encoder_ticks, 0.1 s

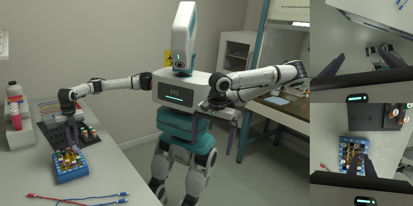R joints 76 57 -66 86 -98 102 -38, 502 -379 126, 0 0 -100, -90 43 0, 20. L joints -15 128 36 119 -50 85 -135, 342 278 280, 0 0 -100, 0 -100 0, 128. Torso joints 337. Base. Camera 1074 496 781, -76 -50 -41, -56 83 2
2914,2699,1302,3028,928,3209,1616,20,1879,3509,2454,3404,1478,3015,507,128,337,0,0,2048

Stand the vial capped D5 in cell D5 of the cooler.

2886,2703,1295,3032,917,3176,1615,0,1879,3509,2454,3404,1478,3015,507,128,337,0,0,2048
